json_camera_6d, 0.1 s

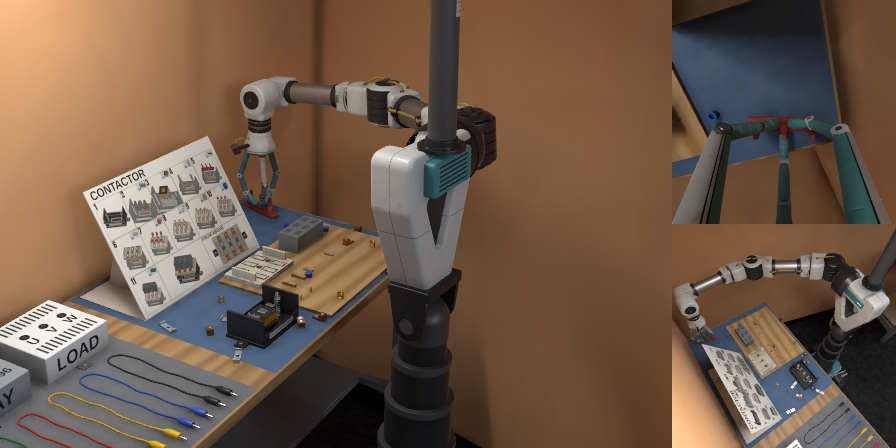R -200 -58 2574, -2 91 42, -25 -41 87, 15, tips 0 -14 199, 12 6 200, -12 7 200. Base. Camera 1886, 2 -91 -42
{"arm": {"position": [-0.200, -0.058, 2.574], "rotation": [-0.967, 0.089, -0.240, -0.255, -0.412, 0.875], "gripper": 0.015, "thumb": [0.000, -0.014, 0.199], "index": [0.012, 0.006, 0.200], "middle": [-0.012, 0.007, 0.200]}, "base": [0.000, 0.000, 0.000]}

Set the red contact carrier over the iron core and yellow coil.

{"arm": {"position": [-0.200, -0.058, 2.574], "rotation": [-0.967, 0.089, -0.240, -0.255, -0.412, 0.875], "gripper": 0.000, "thumb": [0.000, -0.008, 0.199], "index": [0.006, 0.003, 0.200], "middle": [-0.008, 0.005, 0.200]}, "base": [0.000, 0.000, 0.000]}
